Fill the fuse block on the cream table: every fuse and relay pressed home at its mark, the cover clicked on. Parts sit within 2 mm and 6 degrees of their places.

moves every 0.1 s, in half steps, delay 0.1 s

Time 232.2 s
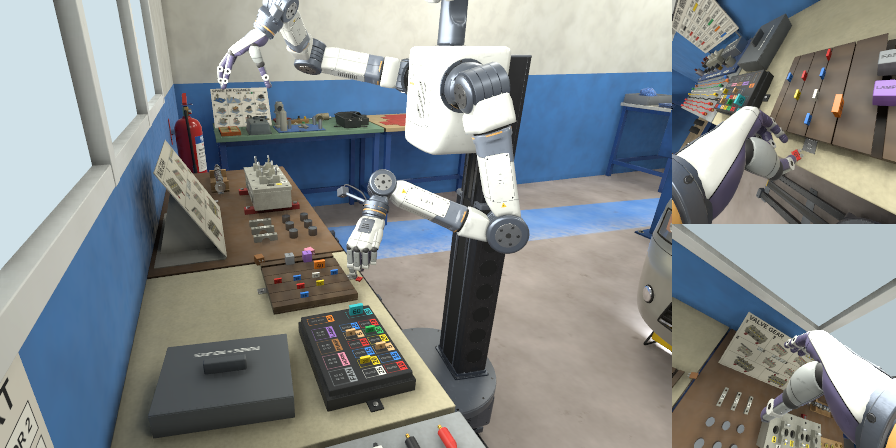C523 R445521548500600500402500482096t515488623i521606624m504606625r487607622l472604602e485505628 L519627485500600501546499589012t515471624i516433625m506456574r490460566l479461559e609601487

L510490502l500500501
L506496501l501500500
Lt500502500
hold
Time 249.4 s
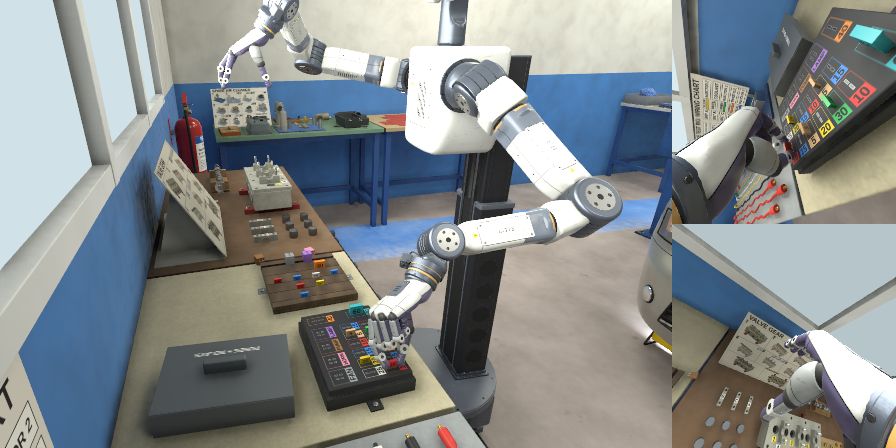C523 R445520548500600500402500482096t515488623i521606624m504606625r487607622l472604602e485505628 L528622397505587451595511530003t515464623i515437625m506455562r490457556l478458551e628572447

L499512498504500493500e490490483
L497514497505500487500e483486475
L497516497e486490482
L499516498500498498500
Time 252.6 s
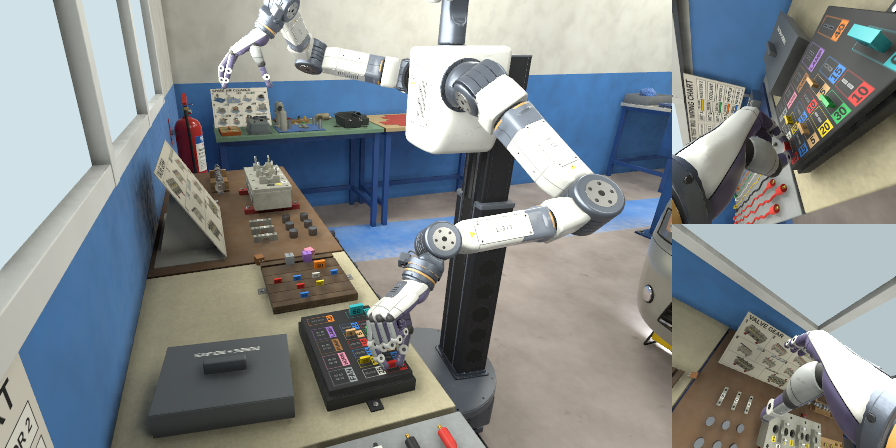C523 R445520549500600500402500482096t515488623i521606624m504606625r487607622l472604602e485505628 L528622396510587452595506530002t514463623i515436625m506455562r490457556l478458551e626569443

L508514500498498516500
L504510499
L500504498500500500500
hold
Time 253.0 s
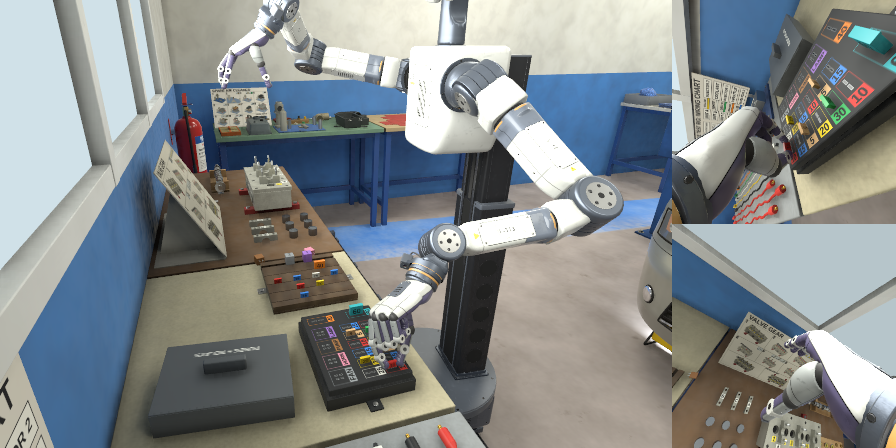C523 R445520549500600500402500482096t515488623i521606624m504606625r487607622l472604602e485505628 L528622397505587451595512530002t514463623i515436625m506455562r490457556l478458551e628571447

hold
hold
L500500500
hold
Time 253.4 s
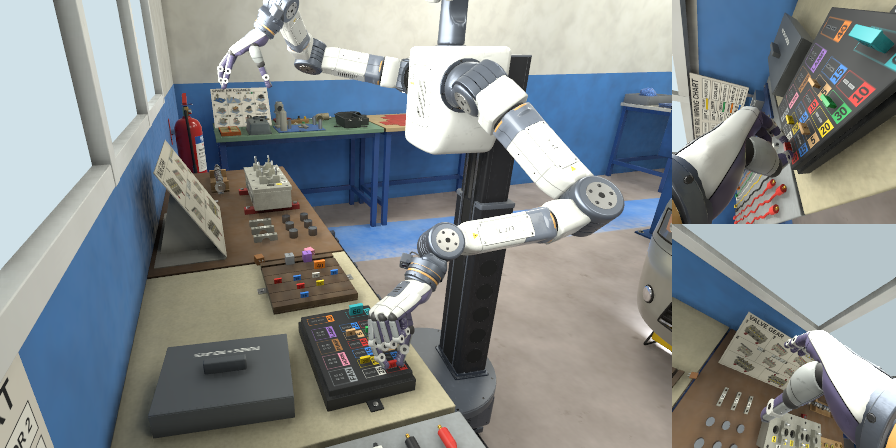C523 R445520548500600500402500482096t515488623i521606624m504606625r487607622l472604602e485505628 L528622397506587451595511530002t514463623i515436625m506455562r490457556l478458551e628571446

hold
hold
L500500500
hold
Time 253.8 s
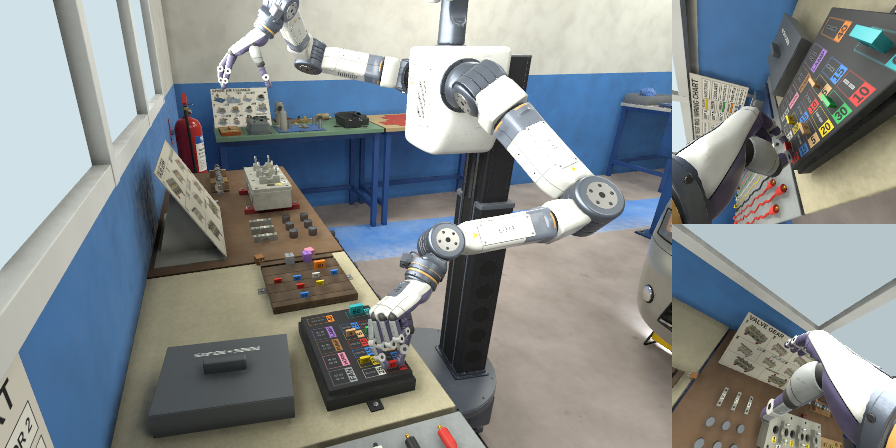C523 R445520548500600500402500482096t515488623i521606624m504606625r487607622l472604602e485505628 L528622397506587451595510530003t515463623i515436625m506455562r490457556l478458551e628571446

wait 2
Lt508468484i510543476
Lt504483494i504523492
Lt500501500i500499500
Lt500502500i500497500
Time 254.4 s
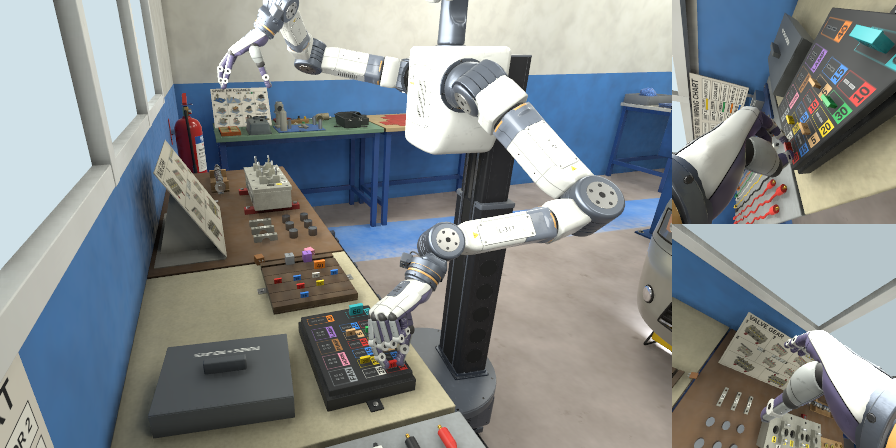C523 R445521548500600500402500482096t515488623i521606624m504606625r487607622l472604602e485505628 L528622397506587451595511530004t515465624i515437625m506455562r490457556l478458551e628571446

Lt501503500i500496500
Lt501502500
hold
L500492500502500500500i500501500
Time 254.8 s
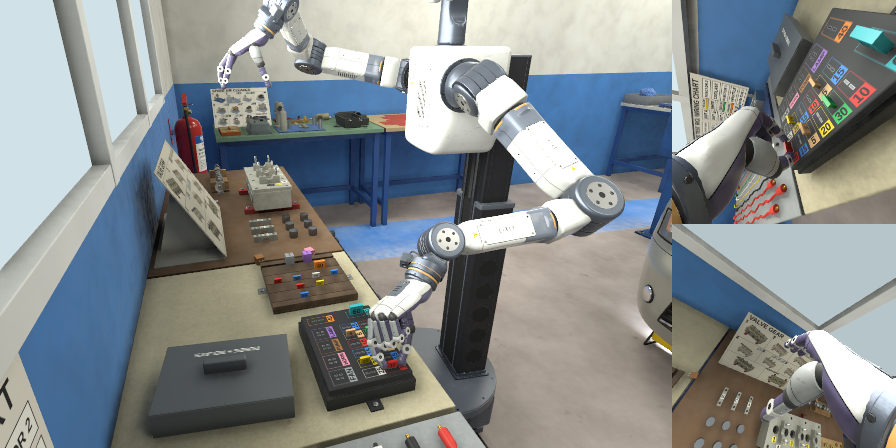C523 R445521548500600500402500482096t515488623i521606624m504606625r487607622l472604602e485505628 L528622397506587451595511530008t515466623i515432625m506455562r490457556l478458551e628571446

L500478500504502499500t501502500i500503500
L501472496519502498500t500504500i500502500m500501503r500501502l500501501
L506478493540504497500t500504501m500501507r500503503l501503503
L509484490552504498500t500504501r500501505l500501504
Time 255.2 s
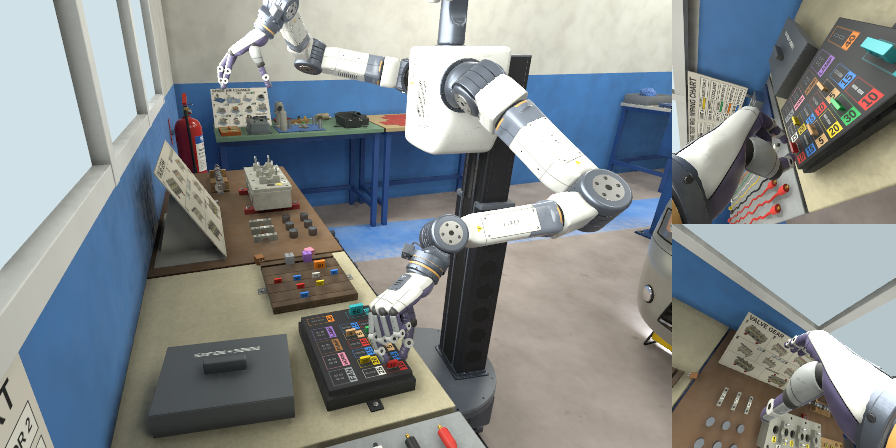C523 R445521548500600500402500482096t515488623i521606624m504606625r487607622l472604602e485505628 L529617397506593464595505530010t515470623i515434625m506456565r490458557l478460552e629562439

L511490490556502497500m500500503r500501503l500501503
L512496493556500497500m500500502r500500502l501500505
L512502495552500498500m500500502r500499504
L507506498537500501500i500499500r500500504l501500504
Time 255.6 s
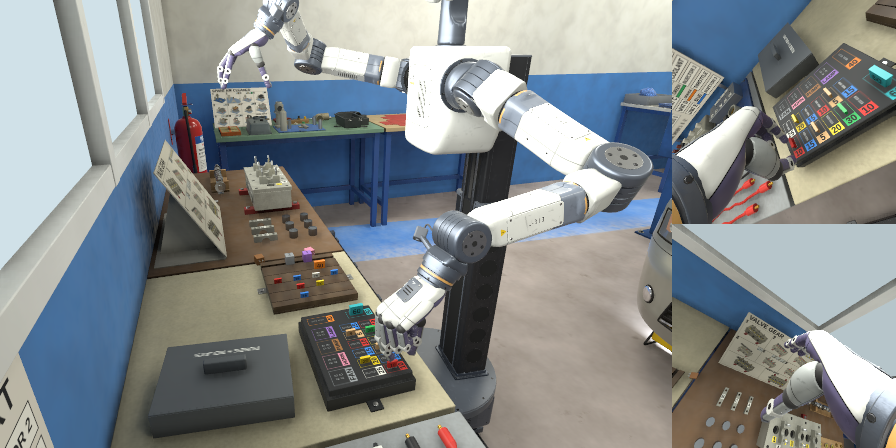C523 R445521548500600500402500482096t515488623i521606624m504606625r487607622l472604602e485505628 L531617396508600501596492528012t515472624i515434625m506457569r490459562l479461557e625550431

L502508499518498500500m500500502l500500502
L500512500m500500502
L500512500m500500502r500501501
L502514500i499499500m500500502r500501501
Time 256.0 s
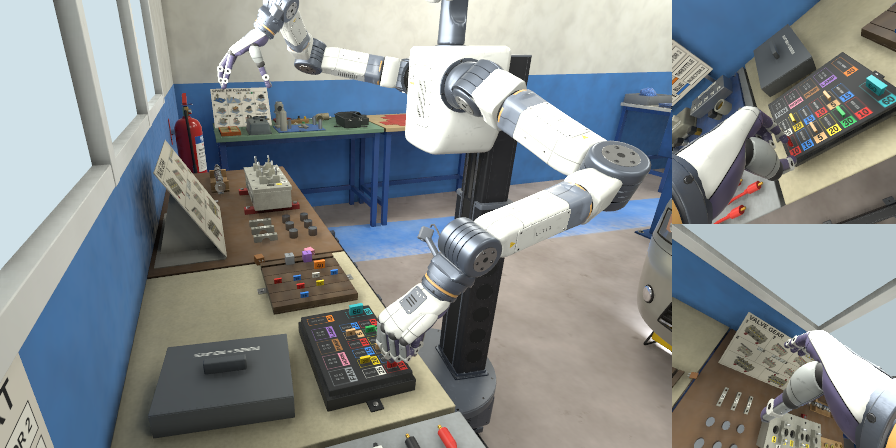C523 R445520548500600500402500482096t515488623i521606624m504606625r487607622l472604602e485505628 L531618396508599509596490528012t515472624i516434625m506457572r490459565l479461559e624551430

L506516501m500500502
L506518501m500500502r500500501
L504518501i499499501
L502518499
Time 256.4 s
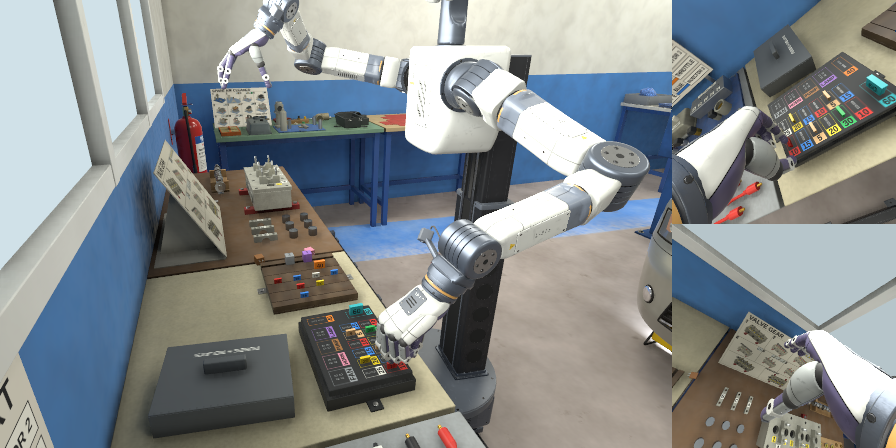C523 R445520549500600500402500482096t515488623i521606624m504606625r487607622l472604602e485505628 L531619396507599509596491528011t515472624i515436624m507457574r490460566l479461559e624551430

L506520499
Li499496501
Li499494501
L508518500
L508512502i499493502
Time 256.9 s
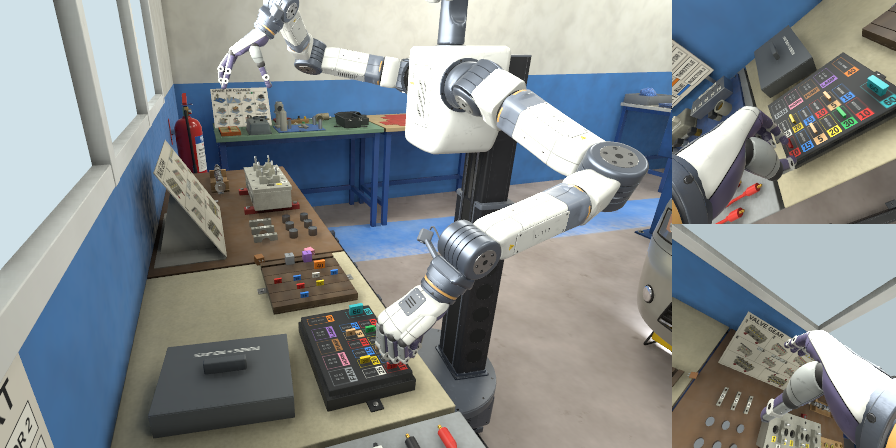C523 R445521549500600500402500482096t515488623i521606624m504606625r487607622l472604602e485505628 L531619396506599509596491528011t515472624i515437624m507457574r490460566l479461559e623551430

L508506502
L506500501i499494502
L502494500i499494501
L500488500
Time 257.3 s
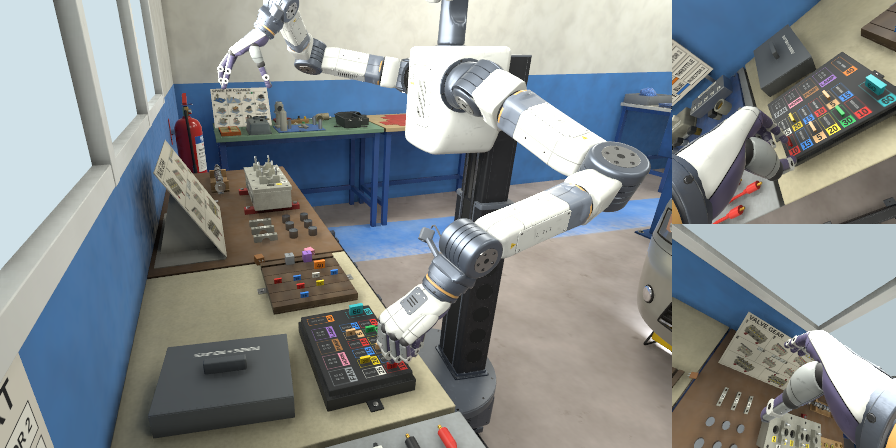C523 R445521548500600500402500482096t515488623i521606624m504606625r487607622l472604602e485505628 L532618396508599509595490528013t515472624i515433626m507457574r490460566l479461559e624551430

L498488500i500499500
Li501503499
Li501504499
L502500500i500503499
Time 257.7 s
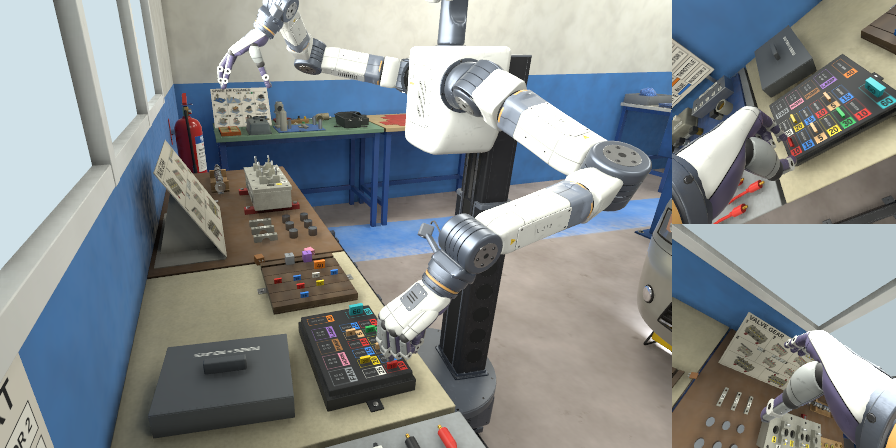C523 R445520548500600500402500482096t515488623i521606624m504606625r487607622l472604602e485505628 L532616396508599509595490528014t515472624i515431626m507457574r490460566l479461559e624550430

hold
hold
L491488510t500501500
L482478524498500501500
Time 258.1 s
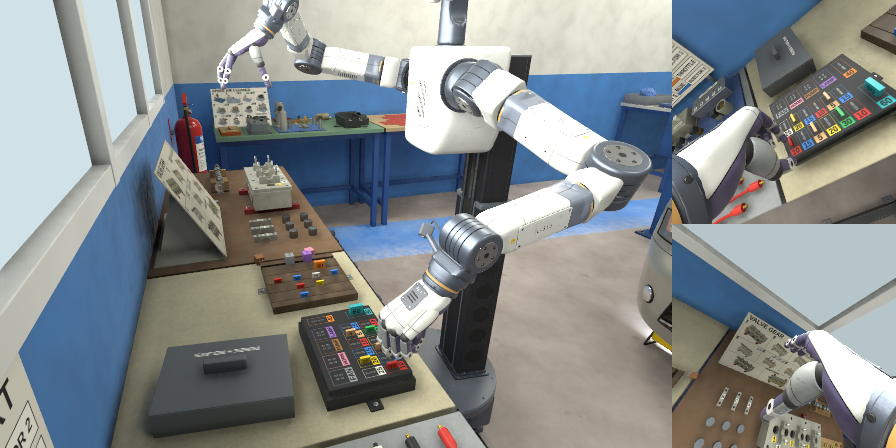C523 R445521548500600500402500482096t515488623i521606624m504606625r487607622l472604602e485505628 L531616397508599510595489528013t515473624i515433625m507457574r490460566l479461559e624550430

L468480540
L458488556498500501500
L446494569497502503500e479494487
L437500582497502503500e470488480
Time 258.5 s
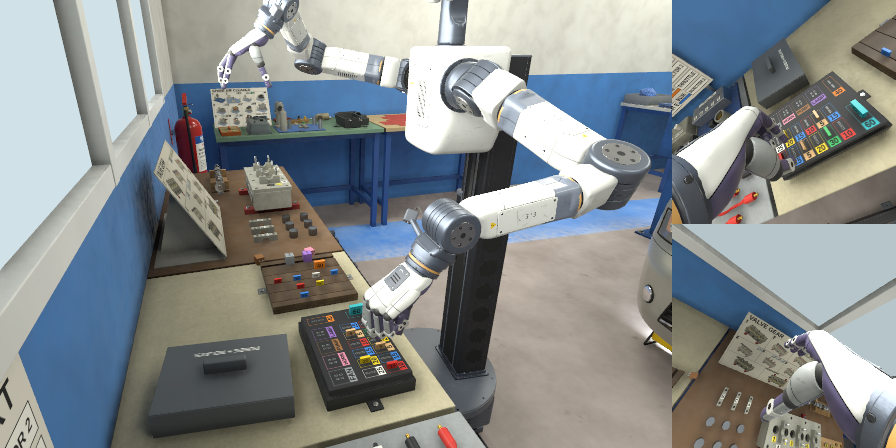C523 R445521548500600500402500482096t515488623i521606624m504606625r487607622l472604602e485505628 L523613408507600507596491528014t515473624i515433625m507457574r490460566l479461559e622549429

L430500592497500503500e456492477
L428500596497500503500
L428500596495500505500
L428500594495500505500e436534493
